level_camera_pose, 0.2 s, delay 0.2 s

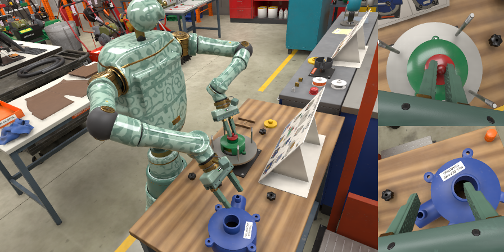R 53 698 581, 47 80 -37, -61 0 -79, 68. L 97 722 952, 22 87 -45, -90 0 -43, 13. Base. Camera 1717, -8 57 82, 99 13 0
R513674395547580463439500421068 L524680488522587455410500457013 B500500500

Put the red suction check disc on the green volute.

L524682488522587455410500457000
